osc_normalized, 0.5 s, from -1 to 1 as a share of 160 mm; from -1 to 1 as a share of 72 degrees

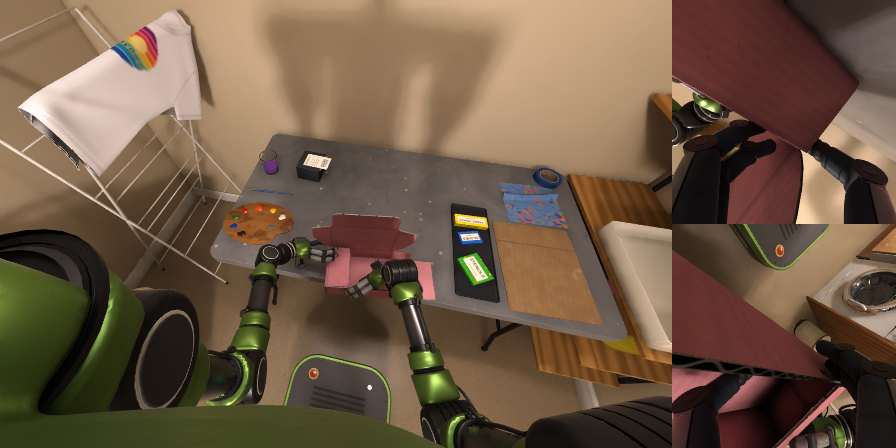R 419 6 793, -17 60 -78, -79 40 48, 63, tips 0 -33 143, 12 42 146, -12 52 146. L 519 112 844, 27 -95 -16, 82 31 -49, 26, tips 0 23 142, 12 -25 144, -12 -15 142. Base. Camera 100 16 1650, 54 11 -83, 21 -98 0

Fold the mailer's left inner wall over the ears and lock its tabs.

[-0.004, -0.002, 0.002, 0.000, 0.000, 0.000, -0.14, 0.000, 0.000, 0.000, 0.000, 0.000, 0.000, 0.000, 0.000, 0.000, 0.032, -0.038, -0.052, 0.271, 0.007, 0.026, 0.46, 0.000, 0.110, 0.049, 0.000, -0.084, 0.025, 0.000, -0.072, 0.026, 0.000, 0.000, 0.000]
